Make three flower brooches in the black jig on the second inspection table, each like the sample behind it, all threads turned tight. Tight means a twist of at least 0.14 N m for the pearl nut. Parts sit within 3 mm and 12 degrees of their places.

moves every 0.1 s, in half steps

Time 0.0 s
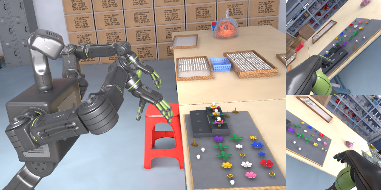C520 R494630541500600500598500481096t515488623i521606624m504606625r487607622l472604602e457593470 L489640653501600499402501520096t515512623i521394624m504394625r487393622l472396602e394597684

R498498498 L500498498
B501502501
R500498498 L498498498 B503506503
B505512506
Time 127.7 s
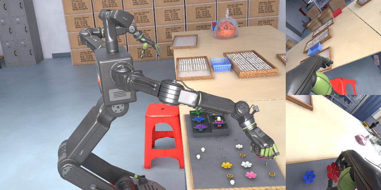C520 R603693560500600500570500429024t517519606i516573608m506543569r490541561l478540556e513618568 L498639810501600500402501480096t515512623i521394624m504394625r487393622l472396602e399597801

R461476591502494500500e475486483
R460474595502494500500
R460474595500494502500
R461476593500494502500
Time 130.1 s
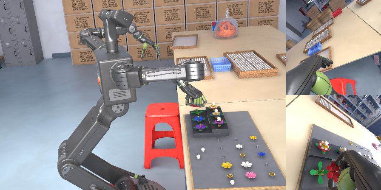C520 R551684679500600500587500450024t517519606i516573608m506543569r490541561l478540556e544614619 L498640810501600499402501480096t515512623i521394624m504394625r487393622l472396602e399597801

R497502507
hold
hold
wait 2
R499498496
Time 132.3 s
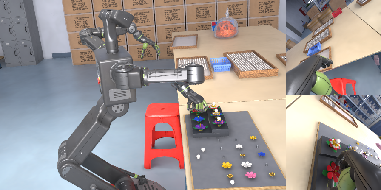C520 R554693683500600500587500451024t517519606i516573608m506543569r490541561l478540556e544620624 L498640810501600499402501480096t515512623i521394624m504394625r487393622l472396602e399597801

hold
hold
Rt500501500i500499500
Rt501500500i499500500m500499501l500499501
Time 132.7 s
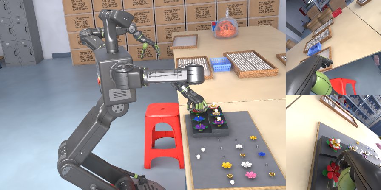C520 R554693683500600500587500451024t516520606i517574608m506544568r490541561l478540555e544620624 L498640810501600499402501480096t515512623i521394624m504394625r487393622l472396602e399597801

Rt499498501i499502500
Rt499496502i499504500
Ri500503500
Rt501498500i500503500m500500501r500500501
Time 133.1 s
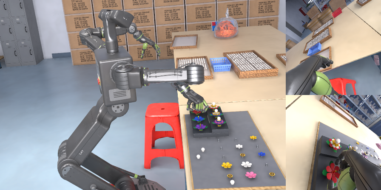C520 R554693683500600500587500451029t516516608i516578608m506543569r490541561l478540556e544620624 L498640810501600499402501480096t515512623i521394624m504394625r487393622l472396602e399597801

Rt501499499m500500503r500500502l501500502
Rt500500499m500500504
Rr500500502
Rr500500502l500500502
Rm500500501r500500502
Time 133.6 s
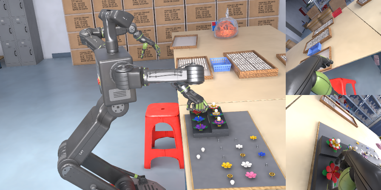C520 R554693683500600500587500451030t516516607i516579608m506543573r490541565l478539559e544620624 L498640810501600499402501480096t515512623i521394624m504394625r487393622l472396602e399597801

Rr500500502
hold
R500494498
R500486498
R500476498
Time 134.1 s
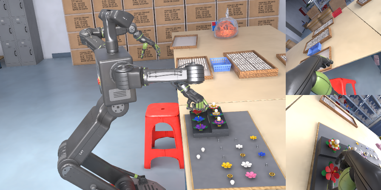C520 R554691683500600500587500452030t516516607i516579608m506543574r490541566l478539559e544619624 L498640810501600499402501480096t515512623i521394624m504394625r487393622l472396602e399597801

R500468498
R502464484t500501500i500498500
R508462458t500503500i500497500m500500498r500500498l501500499
R512460431t500501500i500499500m500501500r500499500l501500500
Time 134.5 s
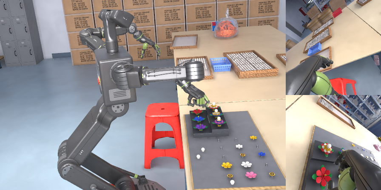C520 R555683677500600500587500451028t516517607i516577608m506543573r490541565l479539559e543614619 L498640810501600499402501480096t515512623i521394624m504394625r487393622l472396602e399597801

R515462411t500503499i500497499m500500499r500500499l500500499
R517472400t500501499i500499499m500500501r500500501l500500501
R519484396t500503499i500497499m500500499r500500499l500500499e456482397
R519490394t501500500i500500501m500500501r500500501l500500501
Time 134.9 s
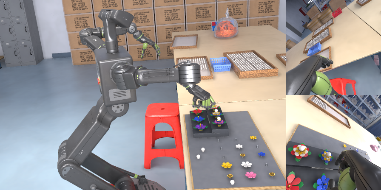C520 R559678656500600500587500452024t516520606i516575607m506543573r490540565l479539559e536609596 L498639810501600499402501480096t515512623i521394624m504394625r487393622l472396602e399597801

R519492394i500500501
R519494394
R519496394t500499500
R519500394
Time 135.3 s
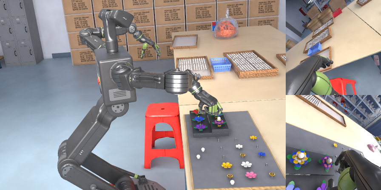C520 R564677633500600500588500452025t517519606i516575608m506543574r490540566l478539560e521610575 L498640810501600499402501480096t515512623i521394624m504394625r487393622l472396602e398597801

R521504394500502500500
R519510394
R519514396
R519518396
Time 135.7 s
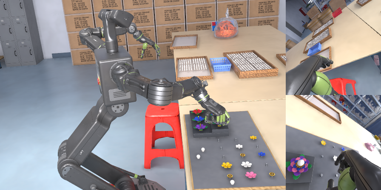C520 R568680609500600501587500451026t517519606i516575608m506543574r490540566l478539560e503615562 L498639810501600499402501480096t515512623i521394624m504394625r487393622l472396602e398597801

R519518398
R519518398
R521518396
R519518396
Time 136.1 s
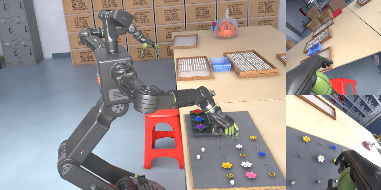C520 R572684587500600501587500451026t517519606i516575608m506543574r490540566l478539560e489619556 L498639810501600499402501480096t515512623i521394624m504394625r487393622l472396602e398597801

R519518398
R519518398
R519518398498502500500
R519518398
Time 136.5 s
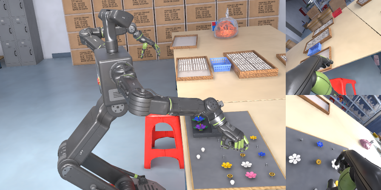C520 R577688564499600500587501450026t517519606i516575608m506543574r490540566l478539560e484620554 L498639810501600499402501480096t515512623i521394624m504394625r487393622l472396602e398597801

R521518400
R519516400
R519516400
R517516411
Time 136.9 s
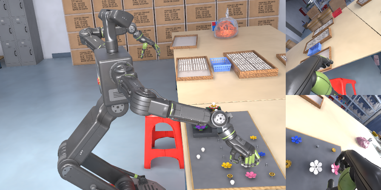C520 R581693542500600500587501450026t517519606i516575608m506543574r490540566l478539560e486620555 L498639810501600499402501480096t515512623i521394624m504394625r487393622l472396602e398597801

R514512429
R510506456
R506500483
hold
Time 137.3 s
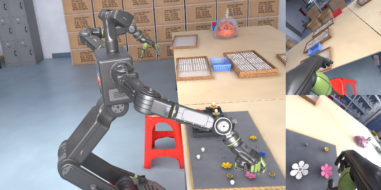C520 R583694533500600500587500450026t517519606i516575608m506543574r490540566l478539560e490620556 L498639810501600500402501480096t515512623i521394624m504394625r487393622l472396602e398597801

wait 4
R500498502
hold
R500498502
hold
hold
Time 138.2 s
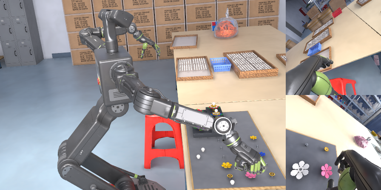C520 R583694534500600500587500450026t517519606i516575608m506543574r490540566l478539560e490620556 L498639810501600500402501480096t515512623i521394624m504394625r487393622l472396602e399597801

R505506507
R510514511
R512520510500498500500
R509520509
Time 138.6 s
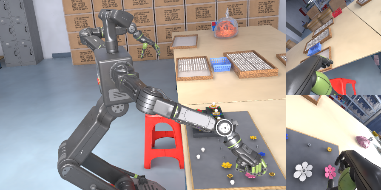C520 R584697535500600500587500451026t517519606i516575608m506543574r490540566l478539560e492621557 L498639810501600500402501480096t515512623i521394624m504394625r487393622l472396602e399597801

R505520505
R502514502
R500508502
hold
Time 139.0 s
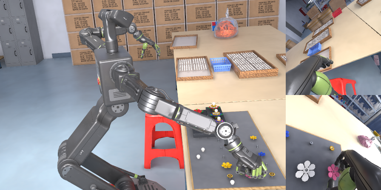C520 R585700536500600500587500451026t517519606i516575608m506543574r490540566l478539560e494621558 L498639810501600500402501480096t515512623i521394624m504394625r487393622l472396602e399597801

hold
R500498500t500504500i500495500
hold
Ri500495500
Rt501502500i501495500
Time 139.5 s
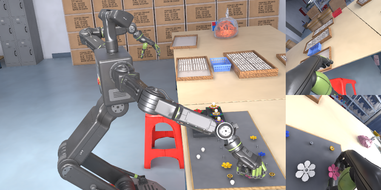C520 R585700536500600500587500451020t516522606i517570608m506543574r490540566l478539560e494621558 L498639810501600500402501480096t515512623i521394624m504394625r487393622l472396602e399597801

Ri501495500
Rt499499500i500498499l501500499
Rm500500497r500500497l501500498
Rl500500497
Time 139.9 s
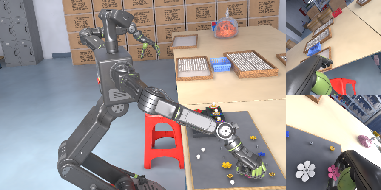C520 R585700536500600500587500451020t516521606i517569608m506543572r490540564l479539558e494621558 L498639810501600500402501480096t515512623i521394624m504394625r487393622l472396602e398597801

Rt500503499i500497499m500500497r500500497
Rm500500497r500501498l500500498
Rr500501498l500501498
hold
